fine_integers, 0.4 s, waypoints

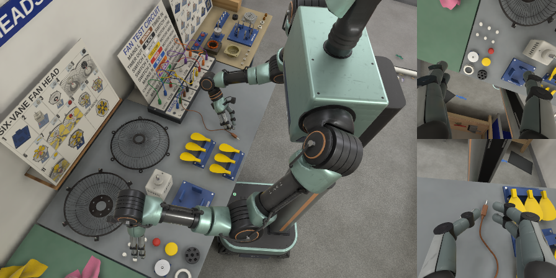R 232 -221 868, -53 47 -71, 38 88 29, 19, tips 0 -19 145, 12 18 146, -12 17 146. L 529 340 1080, 0 0 -100, 0 -100 0, 126, tips 0 75 145, 12 -74 147, -12 -74 147. Base. Camera 356 581 2070, -1 -51 -86, -100 -5 5
23172,-22146,86807,-3519,-24042,-5460,1942,0,-1856,14524,1152,1843,14641,-1152,1747,14630,52928,34018,107976,31412,-5,-29,12610,0,7514,14544,1152,-7408,14653,-1152,-7408,14653,0,0,0

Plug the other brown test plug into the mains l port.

21634,-20646,82784,-3734,-24023,-5534,1175,0,-1457,14524,1151,1443,14641,-1151,1347,14630,52951,34080,107950,31412,-4,-41,12610,0,7516,14544,1151,-7410,14652,-1151,-7410,14652,-30,-25,1
